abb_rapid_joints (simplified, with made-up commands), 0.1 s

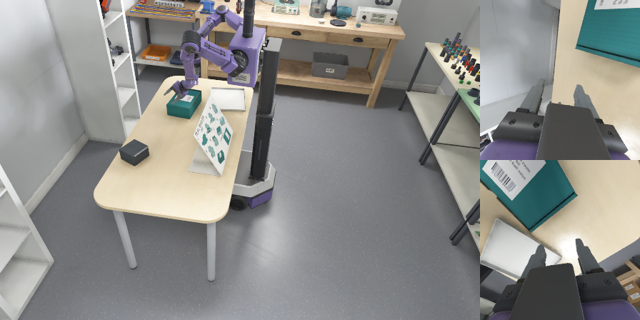R joints 105 42 60 115 -66 -79 31, 432 -141 182, 0 1 -100, 87 -49 0, 60. L joints 134 28 12 136 0 54 -144, 477 221 189, 71 -3 -71, -71 3 -71, 60. Torso joints 797. Base. Camera -244 1954 1315, 11 -74 -66, -98 -19 6
T_ROB_R: MoveAbsJ [105.3,42.2,59.6,115.4,-65.5,-78.9,31.4], v10, fine, tool0;
T_ROB_R: g_MoveTo 60.0;
T_ROB_L: MoveAbsJ [134.3,28.4,12.1,135.6,0.1,54.0,-144.3], v10, fine, tool0;
T_ROB_L: g_MoveTo 60.1;
Set_torso [796.7];
Set_base [0.0,0.0,0.0];

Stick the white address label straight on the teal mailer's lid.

T_ROB_R: MoveAbsJ [106.7,46.5,58.8,116.3,-64.7,-80.6,28.4], v200, fine, tool0;
T_ROB_L: MoveAbsJ [134.1,28.5,12.0,135.4,-0.1,54.0,-144.2], v10, fine, tool0;
